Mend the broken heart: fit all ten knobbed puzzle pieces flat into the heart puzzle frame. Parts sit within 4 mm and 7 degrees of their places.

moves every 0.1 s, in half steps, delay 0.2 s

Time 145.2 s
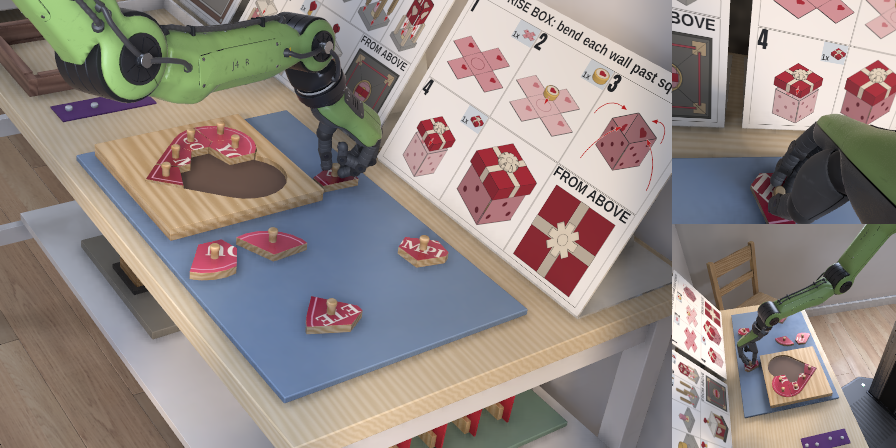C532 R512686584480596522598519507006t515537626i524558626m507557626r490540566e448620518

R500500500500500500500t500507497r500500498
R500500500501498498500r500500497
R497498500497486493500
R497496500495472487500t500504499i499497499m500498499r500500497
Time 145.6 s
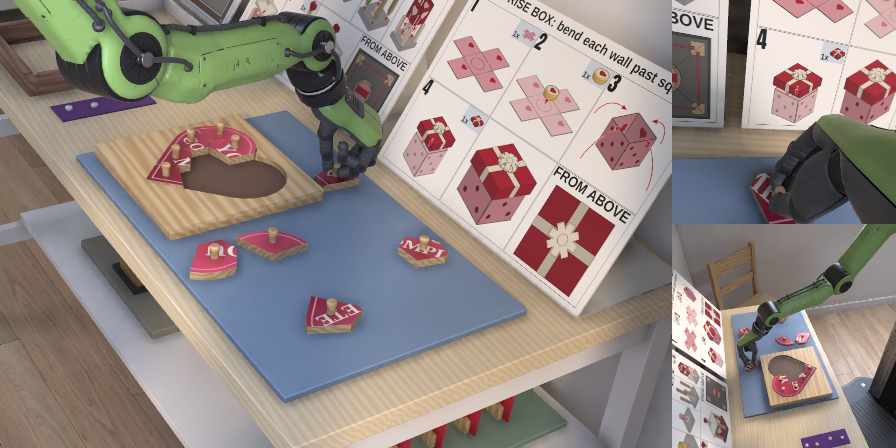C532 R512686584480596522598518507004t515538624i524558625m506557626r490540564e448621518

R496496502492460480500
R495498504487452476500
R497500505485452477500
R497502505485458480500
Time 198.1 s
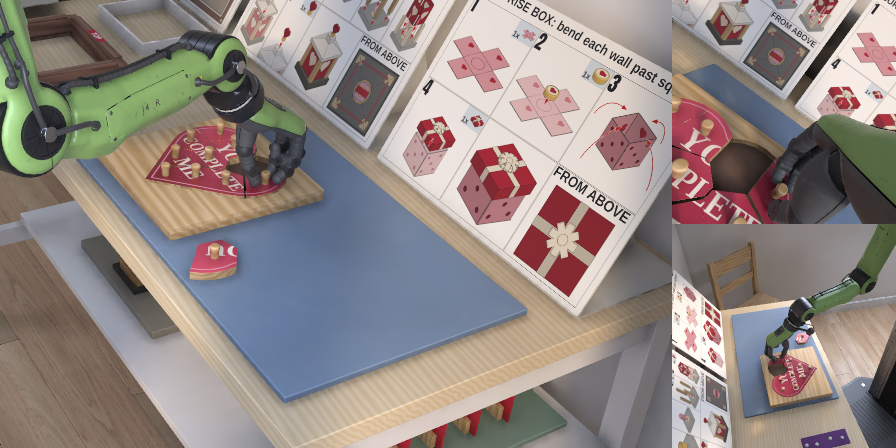C532 R488685572498600503581500559017t515531624i524563625m506563625r490540563e427631496

R498488499500502500500
R498468499
R495454479500506500500
R486454444498510499500
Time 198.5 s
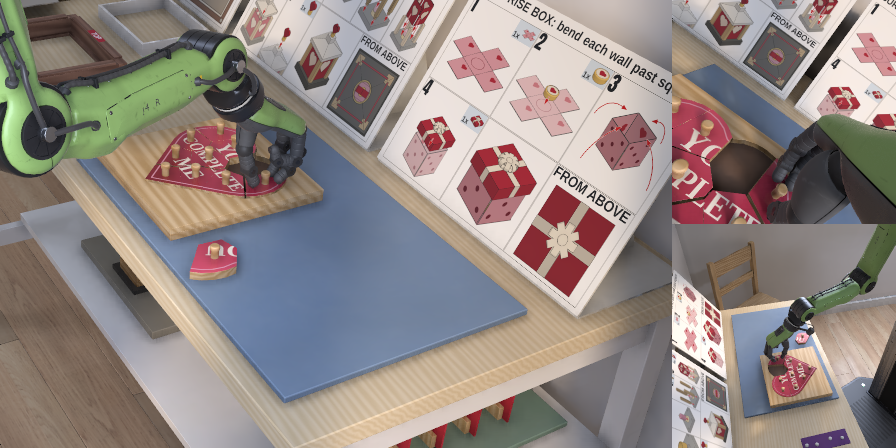C532 R488683571498600503581500558019t515530625i523564625m506564625r490540566e427631495

R474462408498512499500
R468472386498514499500
R467480381497514498500
R471484389496512499500
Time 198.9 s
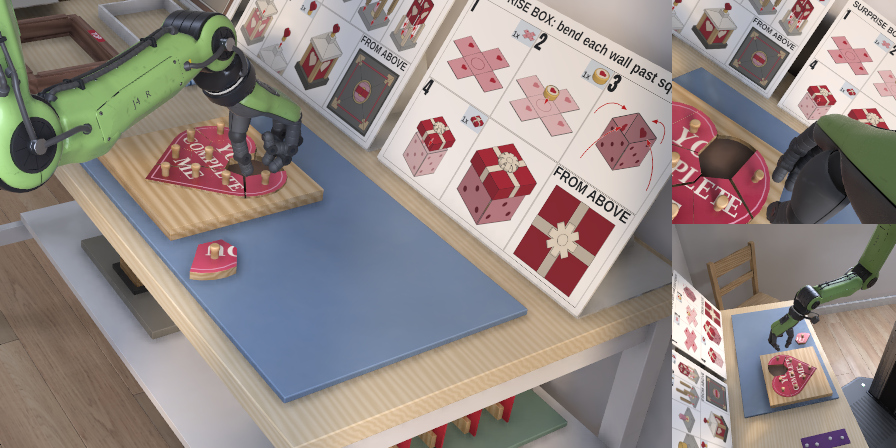C532 R484674555499600503586500551019t515530625i523564625m506564625r490540566e425629477

R475486404496508499500
R478488421497506500500
R482490438
R487494456
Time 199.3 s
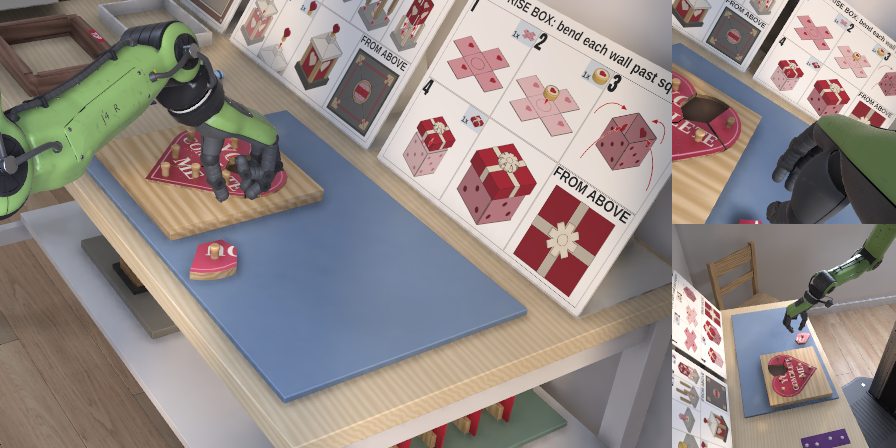C532 R478671534500600501589500545019t515530625i523564625m506564625r490540566e426620454

R492496473
hold
R498500499
R499500502500500500500
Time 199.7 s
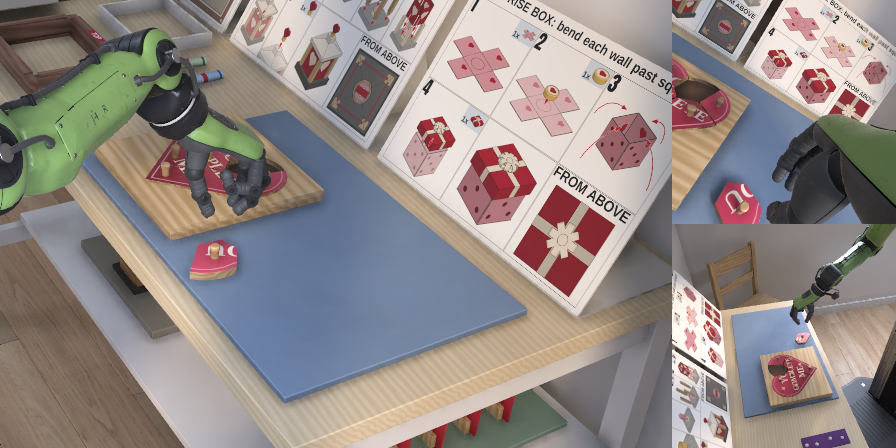C532 R477670527500600501589500545019t515530625i523564625m506564625r490540566e428614447

hold
R500502500500508503500
R502508501503524510500
R502514504505544518500
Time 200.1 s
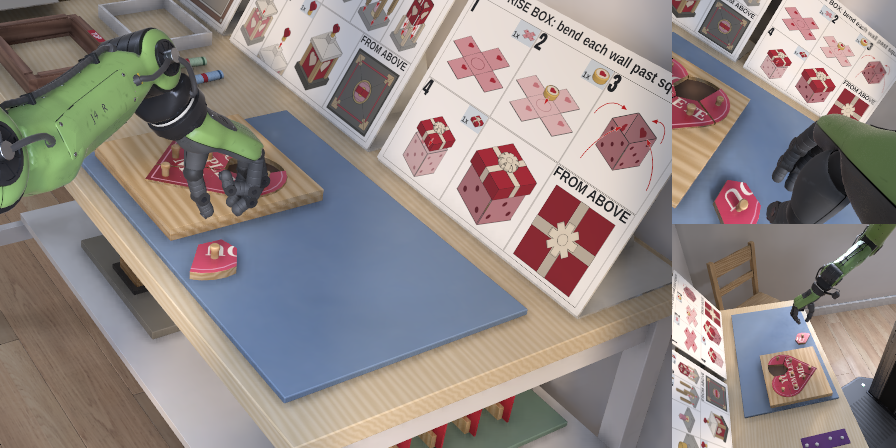C532 R476670527500600501590500544019t515530625i523564625m506564625r490540566e427614447

R500518507507566525500
R500522507506582529500
R500526507504590530500
R498528506498590528500
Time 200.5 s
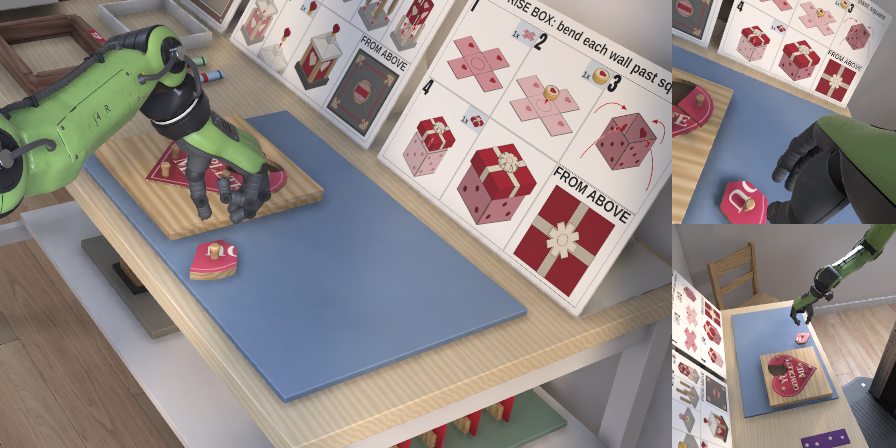C532 R476673528487599507599512509019t515530625i523564625m506564625r490540566e426621457

R497528508494586525500
R498528506493576520500
R499532504491564516500
R500532500492548511500t501503499
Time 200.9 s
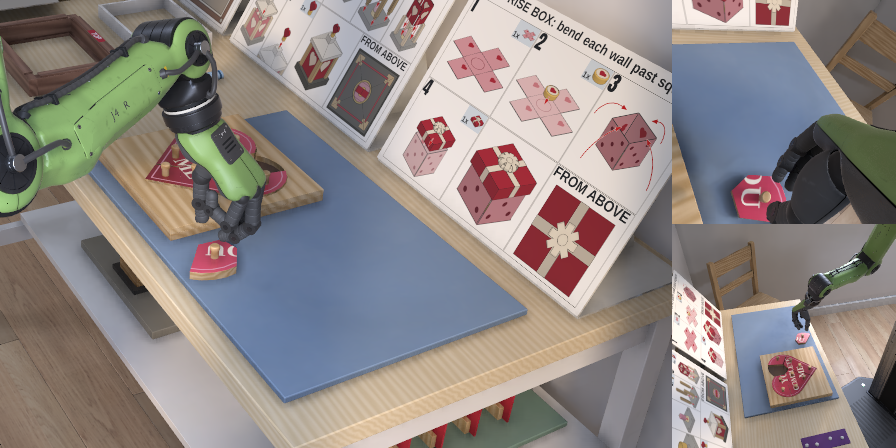C532 R475679531476595518581530449019t515530625i523564625m506564625r490540566e426628472

R500530500493534507500t501506499i500498500m500499500r500500498
R501522498495522504500t500502499i500499500m501500500r500500501
R503512500t500503500i500499500m500499500r500500499
Rt500498501i500499500m500499501r500500501
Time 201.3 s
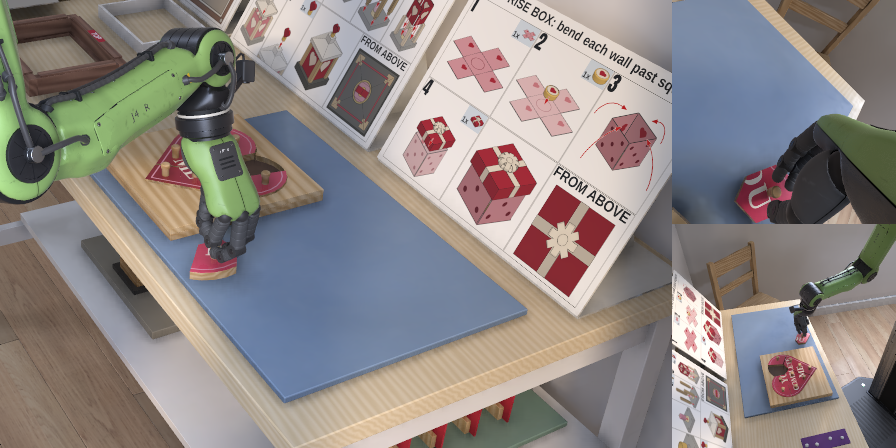C532 R475686531476595521557531424014t515534624i523563625m506563625r490540565e428629480

R500500500t500502500m500499500r500500499
Rt500498500m500499500r500500501
Rt500504500i500495500m500495500
hold
Ri500495500m500495500
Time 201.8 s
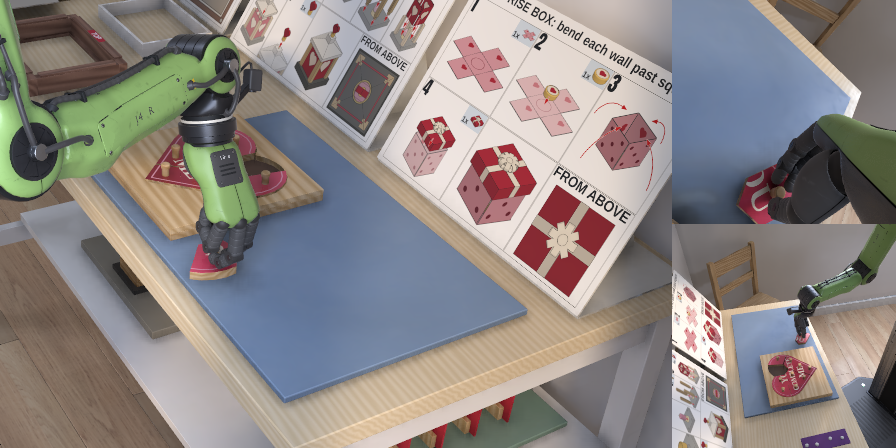C532 R475686531476595521556531423013t515533624i523562625m506562625r490540566e428629480

Rt499500500i500495500m500495500
Rt500499500i500500499m500495500
Rt500505498i500499499m500499499r500500499
R500498500501492498500t501507498i500499499r500500497
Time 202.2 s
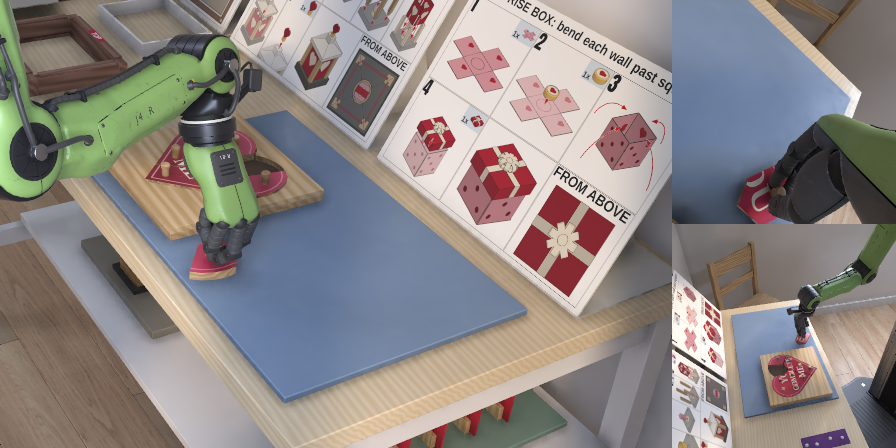C532 R475686531476595521556531423007t515535625i524556626m506556626r490540566e428629480

R500498500505476496500i500498500
R498498499509456494500i499497499m500499499r500500497
R497498500513438489500m500498499r500501498
R497498500513426485500r500501498
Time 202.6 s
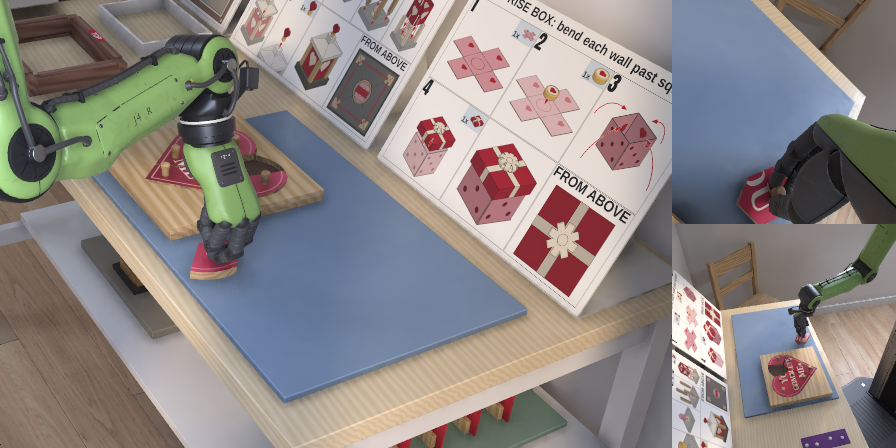C532 R475686531475595521565532431005t515537624i524557625m506557625r490540563e426629477

R497498500511422481500
R496500502508420479500
R496500502505420476500
R496500502501420474500
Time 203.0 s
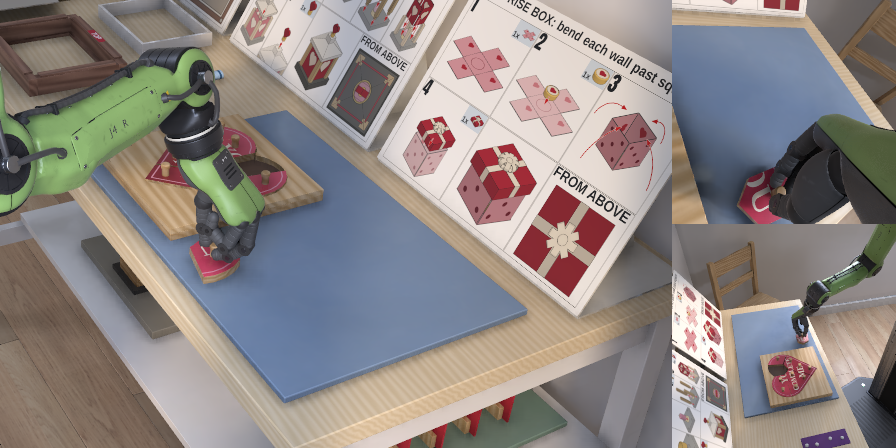C532 R475686531476596515593527477005t515537624i524557625m506557625r490541561e422625465

R496500502498422472500
R494500501495422469500
R493500503491422467500
R493500503487426466500
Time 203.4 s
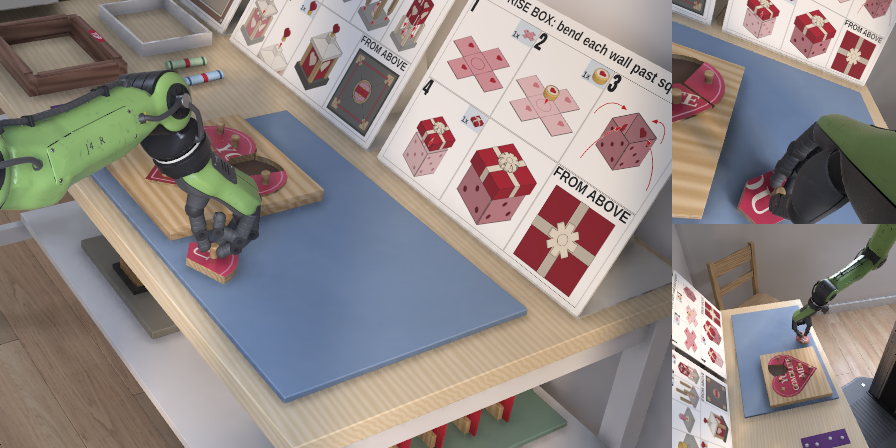C532 R475686531489599504594509533004t515537624i524557625m506557625r490541561e420622456

R493500503484432467500
R493502500484440467500
R493502500486448471500
R493502500487460476500
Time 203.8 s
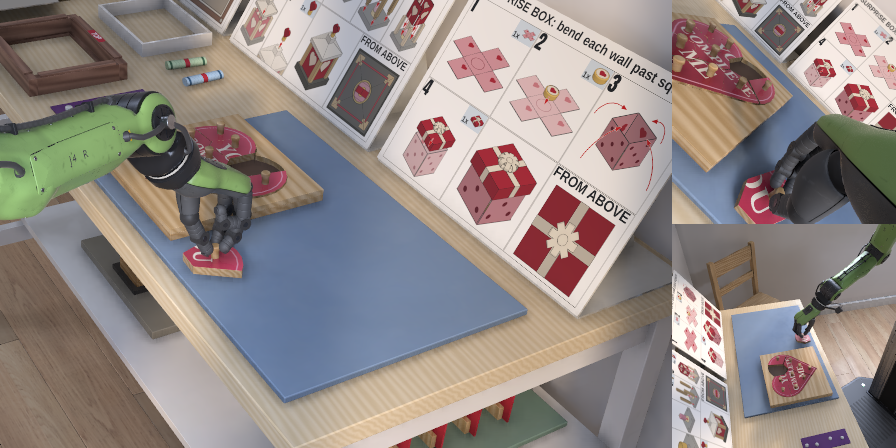C532 R474686531514599495565494575004t515537624i524557625m506556625r490541561e417620452

R494502501489468480500
R497502500493480485500t500501500i500499500m500499500
R498502499498492496500t499500500i500501500m500501500
R498502499500502503500t500499500i500502500m500502500
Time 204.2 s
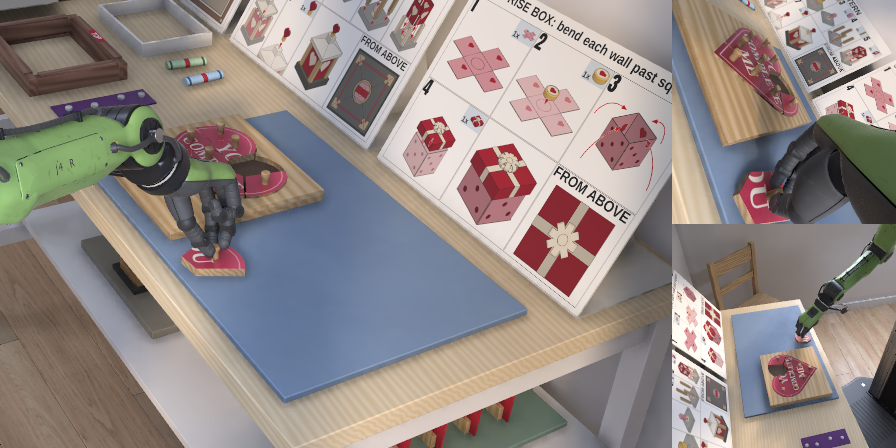C532 R474686531533594494540492591004t516537624i524557625m506556625r490541561e415619451

R500502500502506504500t500497500i500503500m500503500
R503500500503514510500i500503500m500503500
R503498500507526517500
R504498501514540525500
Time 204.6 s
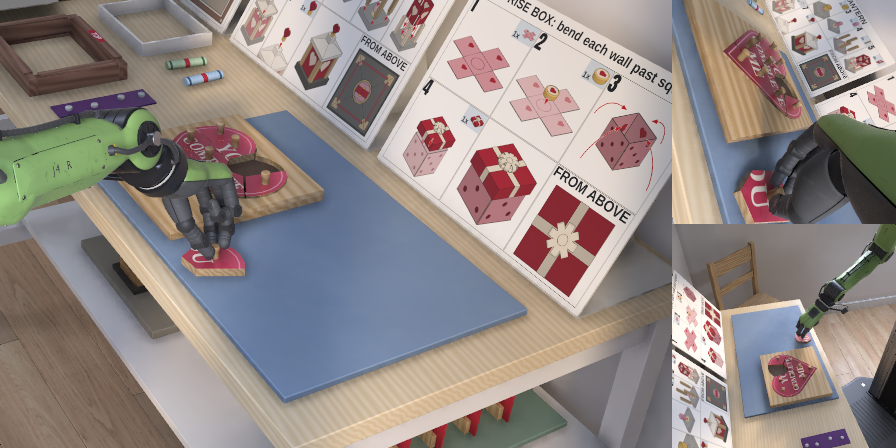C532 R474686531532595493542492590009t515535624i524559625m506559625r490541561e416619451

R506500502517554532500t500499500m500502500r500499502
R507500500515556530500t500498500r500499504
R506500499513550526500i500501500
R504498501509536519500
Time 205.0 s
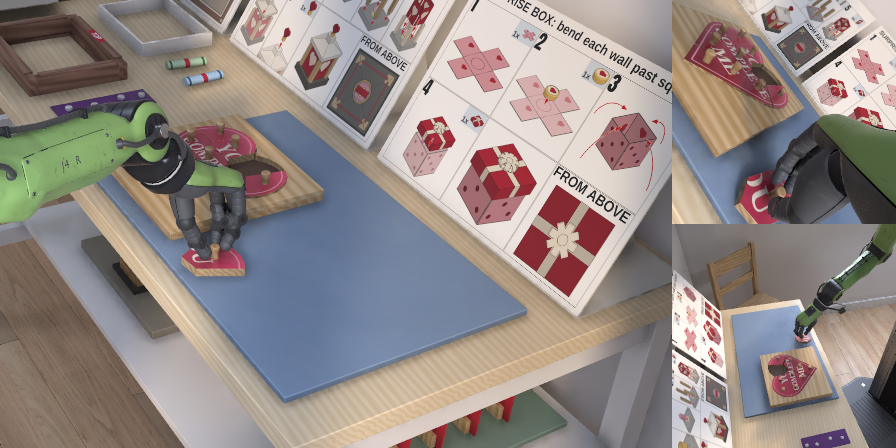C532 R474686531511599496569495572012t515534624i524561625m506561625r490541562e418620453

R502498501r500500501
R500498500500504503500r500500501
hold
hold
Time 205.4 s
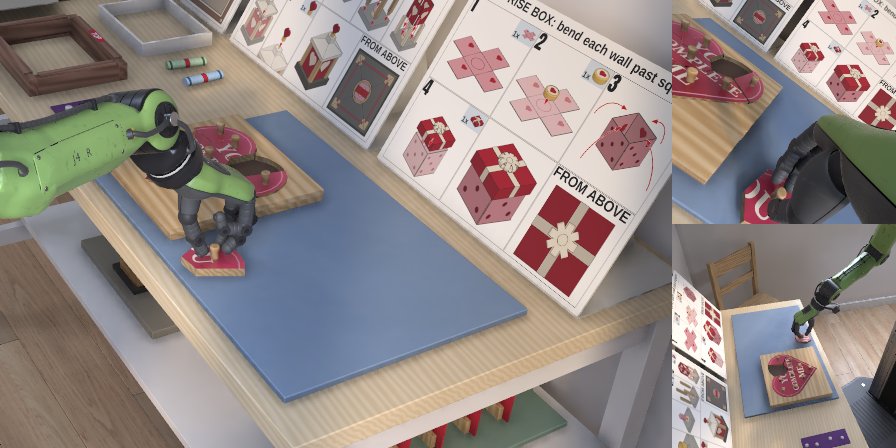C532 R474686531500600500583500555014t515532624i524562625m506562625r490540565e419621454

R503500500503514507500
R504500498505526511500t500503500i500497500m500496500
R503500500503520510500t500504500i500496500
R502500501i500496500m500496500
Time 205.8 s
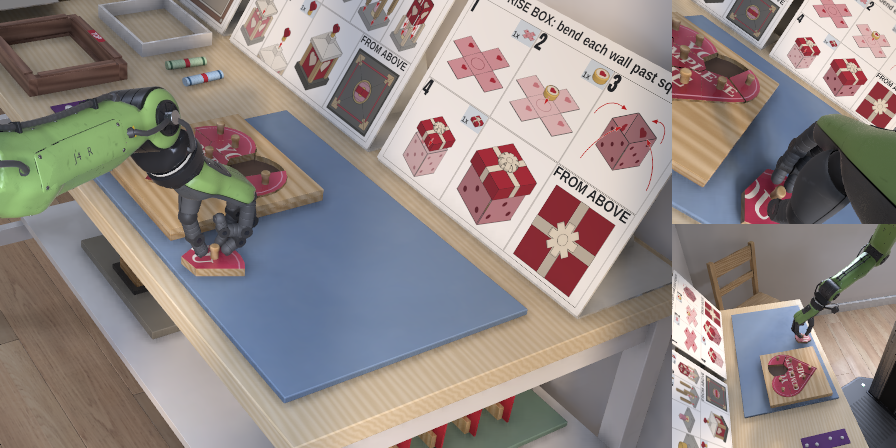C532 R474686531496600502588503547013t515533624i524561625m506561625r490540566e419621454

R502500501500502500500t500503500i500496500m500496500
R500500500t500503500i500496500m500495500
Rt500499500i500495500m500501500
Rt500503499i499499499m500499499
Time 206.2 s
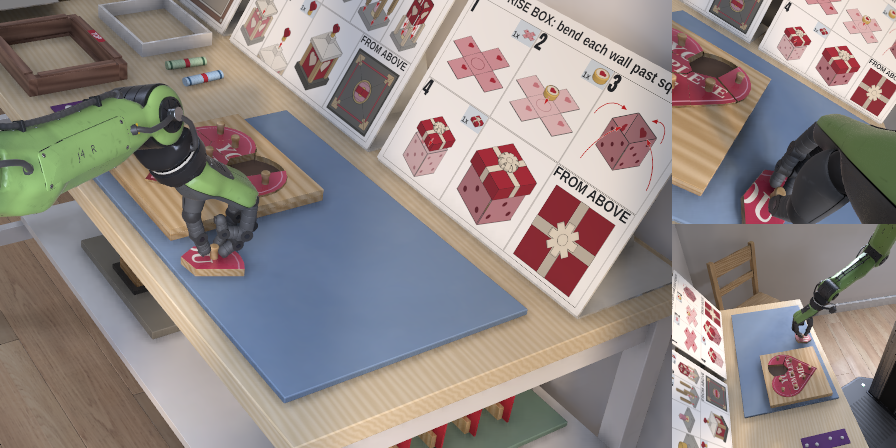C532 R475686531494600503590504544005t515536624i524557626m506556626r490540566e420621455

Rt500505498r500500498
R500500500500498500500t500506498i499500499m500497499r500500497
R499500502498492496500t500505499i500498500r500500497
R497500500497484493500r500500497
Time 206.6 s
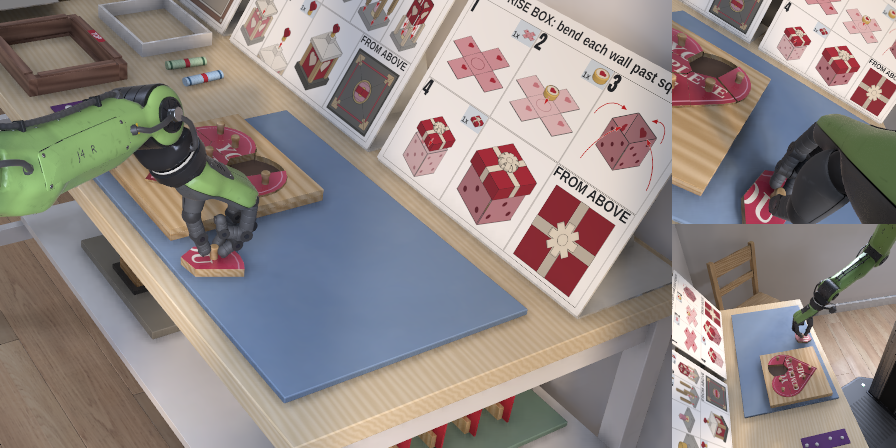C532 R475686531494600503589504545005t515537624i523557625m506556625r490540564e420621455

R497500500497482493500r500501498
R498500499497484493500t500503499m500498499
Rt500501500i500499500m500499500r500500501
R500502500500498500500t500499500i500501500m500501500
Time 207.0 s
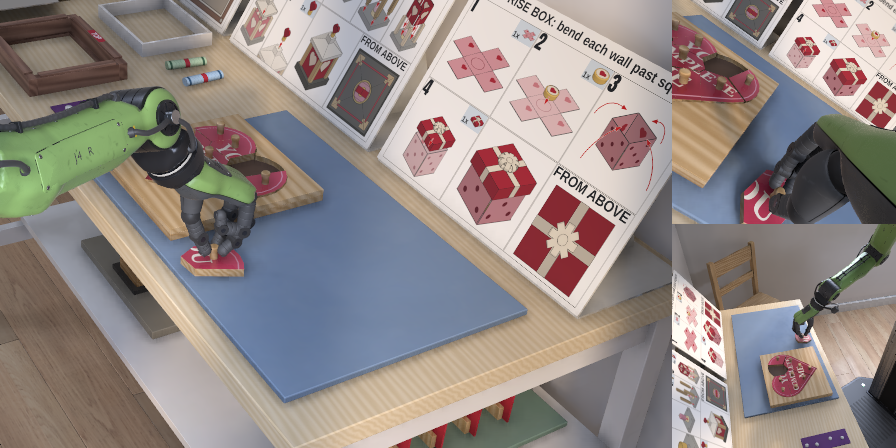C532 R474686531499600500584501554004t515537624i524556626m506556625r490541561e419621454

Rt500498500i500503500m500502500
R500500500500498500500t500497500i500504500m500504500
Rt500502500i499497500m500499500r500500504
Rt500506499i499495499m500497499r500500502
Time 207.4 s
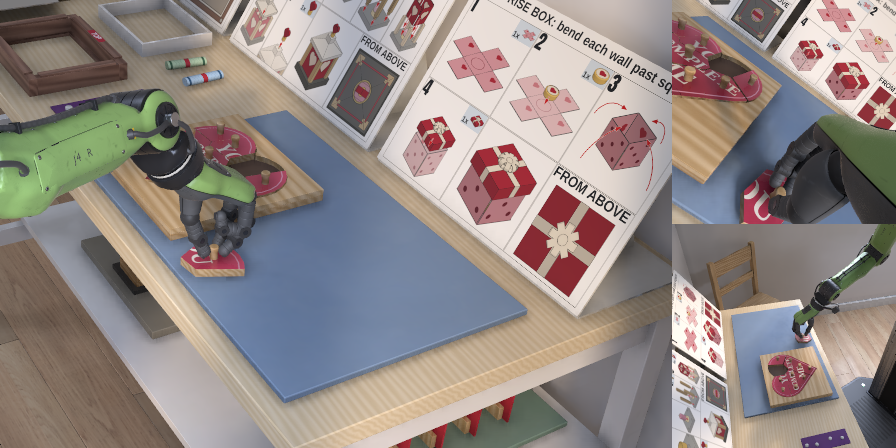C532 R474686531500600500583500555009t515534624i524559626m507558625r490541562e419621454

R499500502500500500500r500500499
hold
R500500500m500498500r500500497
hold
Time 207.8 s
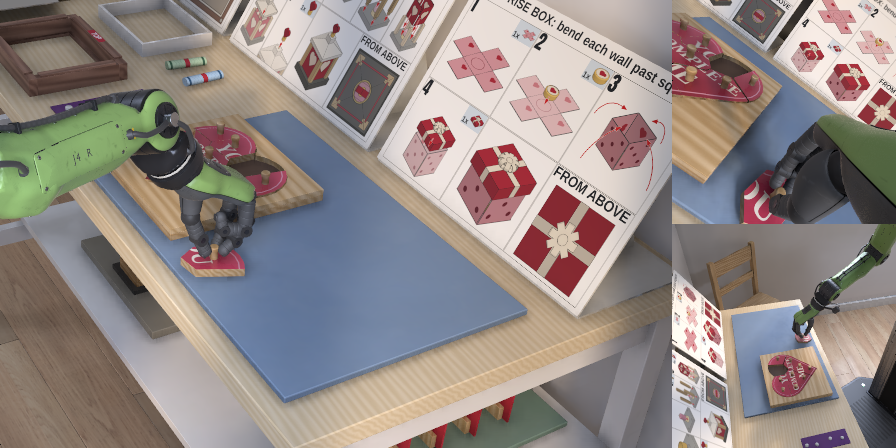C532 R474686531500600500583500556005t515536624i524556626m507557625r490541563e419621454

Rr500501499
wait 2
R500478500500502500500
R499456504500504500500
R504442522500506500500
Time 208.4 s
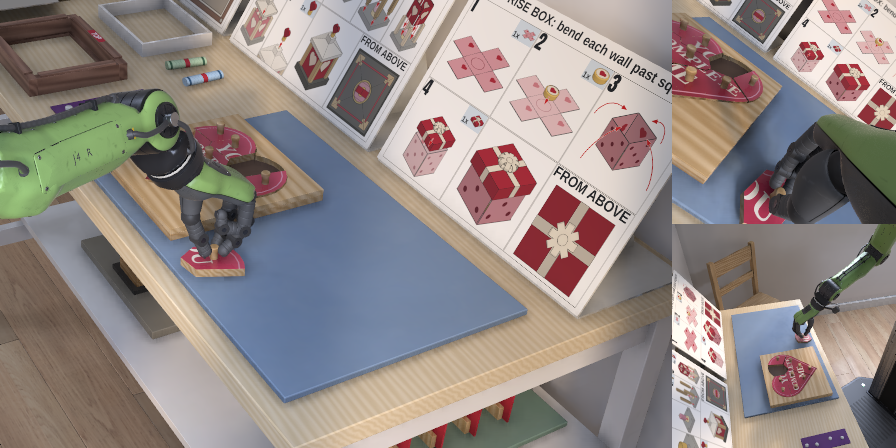C532 R474685531500600500583500555005t515536624i524556625m507556625r490541561e419620453

R509442543498504499500
R516462575497496498500
R521486598495486497500
R522498604496482499500
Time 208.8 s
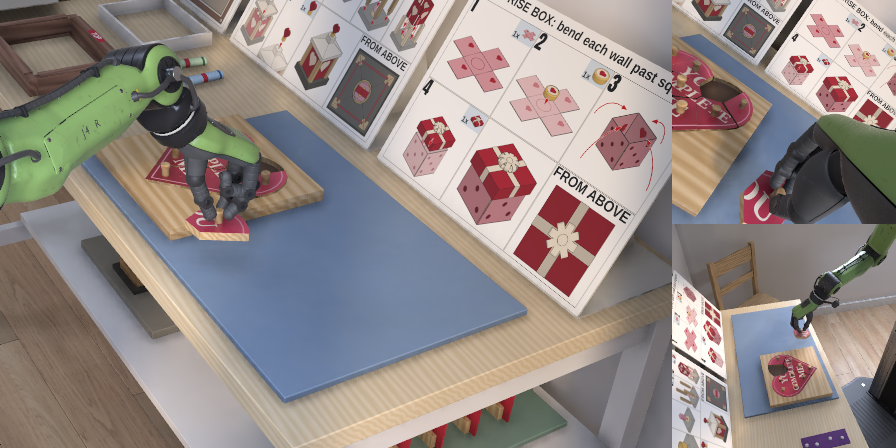C532 R476674539501600499584500554005t515536624i524556625m507556625r490541561e422623460

R519500594497482498500
R516500578497484498500
R514500564498486499500
R510500549498490499500
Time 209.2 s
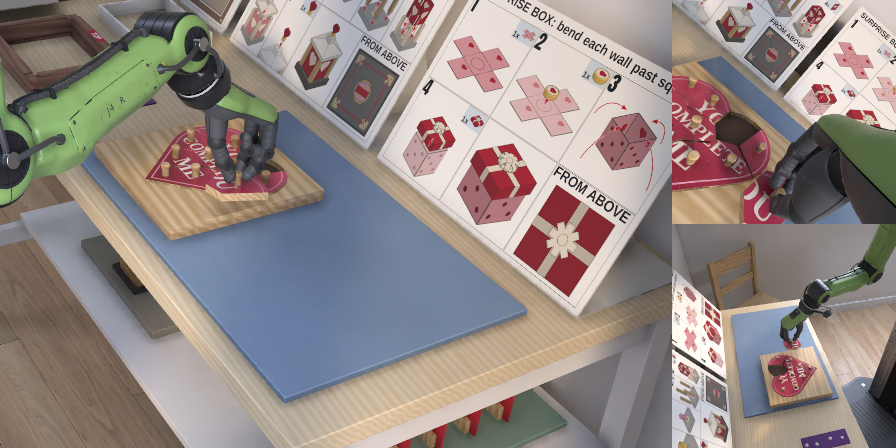C532 R481674558503600496577501564005t515536624i524556625m507556625r490541561e422630481

R506500536500492497500
R503500520
Rt502505499m499498499r500500499
R500500500500500500500
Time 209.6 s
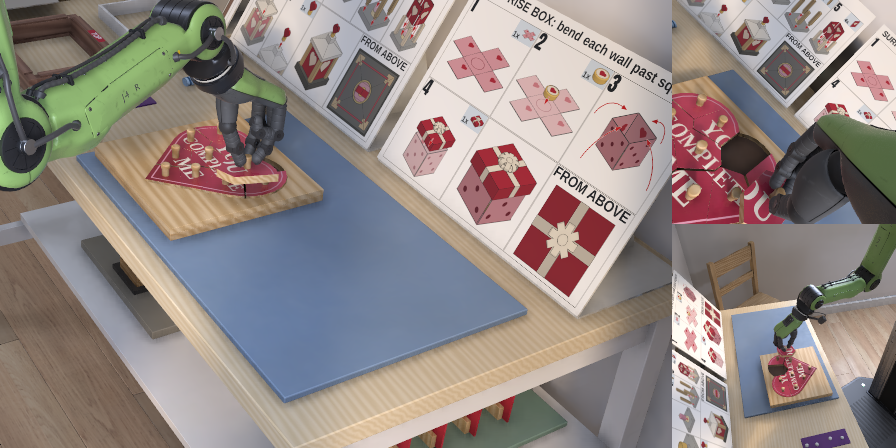C532 R482674566504600496573500569005t515536624i524556625m507556625r490541561e423631490

hold
R499500504
R501500520501494498500
R502498538502490497500
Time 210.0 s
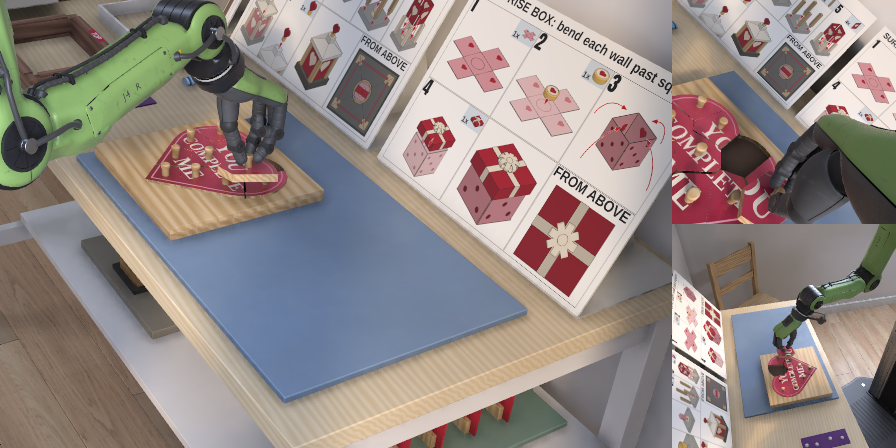C532 R482674567504600496572500569004t516537624i524556626m506556625r490541560e423631490

R503498558501486496500t499504499
R503500568501482496500
R503510561501484496500
R500522544502488497500
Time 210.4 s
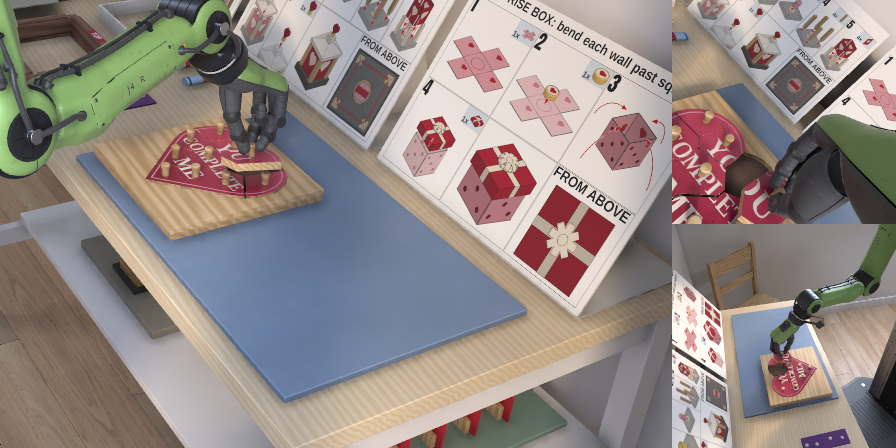C532 R483674577507600497565498576004t515537625i524556626m506556625r490541560e424632500

R498528523
R499526509
hold
R500506500
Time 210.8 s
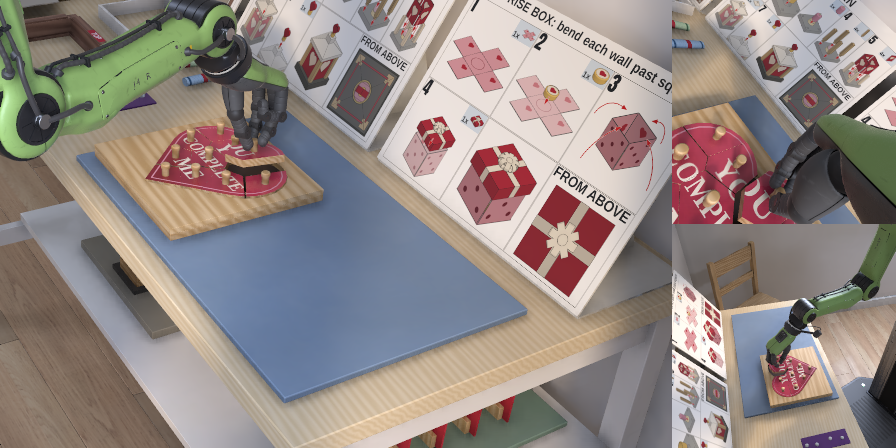C532 R483679584508600498561497579004t515537625i524556626m506556625r490541560e423631505

hold
hold
R497496500498494496500
R496494502495488494500
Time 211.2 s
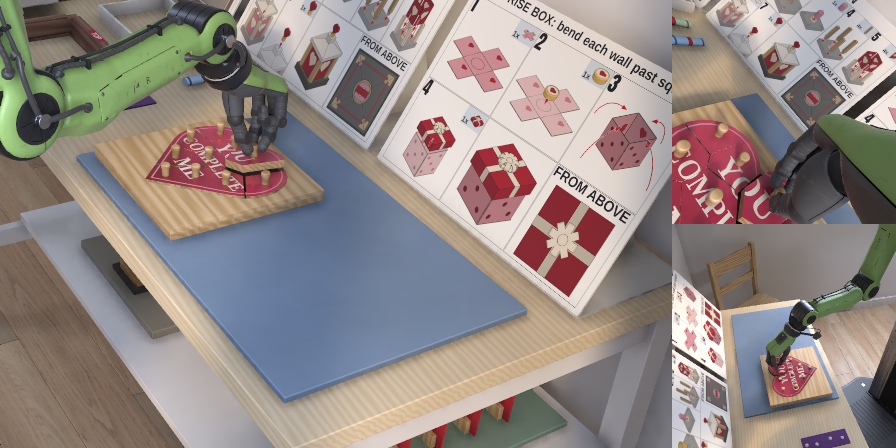C532 R483680584508600498561496579004t515537625i524556626m506556625r490541560e423631505

R496494502495486494500
R498494503495488494500
R497498500
R497504500
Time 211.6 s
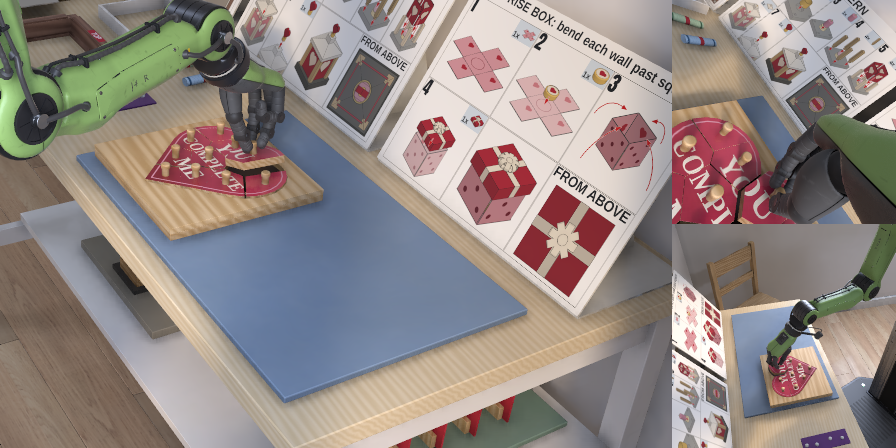C532 R483679584513599496554497584004t515537625i524556626m506556625r490541560e423631505

R498514499
R500520500
R502518501
R503514500
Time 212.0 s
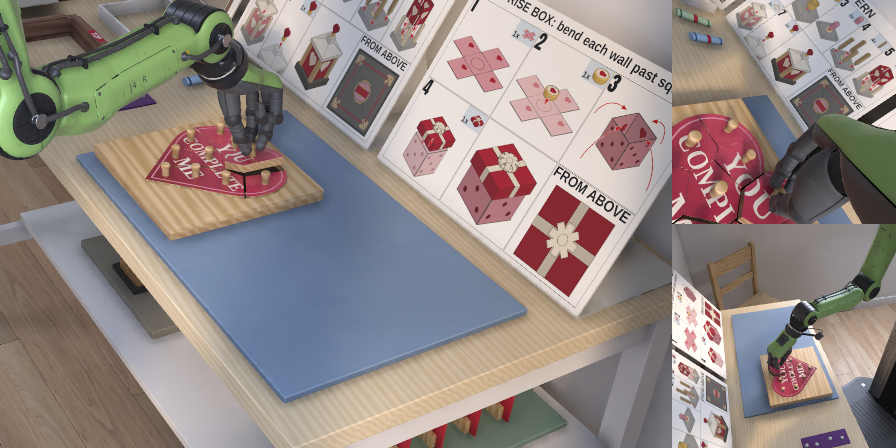C532 R483682584513599495553497585004t515537625i524556626m506556625r490541560e423631505

R504510498
R505508496
hold
hold
